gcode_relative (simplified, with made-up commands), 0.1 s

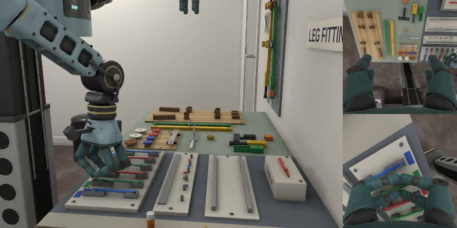R 278 -330 23, -4 -8 -100, -89 46 0, 0, tips 19 -7 109, 19 7 109, -19 8 109, -19 -8 109. L 434 125 409, 0 0 -100, 0 -100 0, 112, tips 19 66 131, 19 -66 131, -19 -66 131, -19 66 131. Base. Camera 515 -957 316, -13 97 -23, 99 13 -1

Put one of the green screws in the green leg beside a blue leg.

T1 G91 G1 X-0.4 Y0.3 Z-2.6
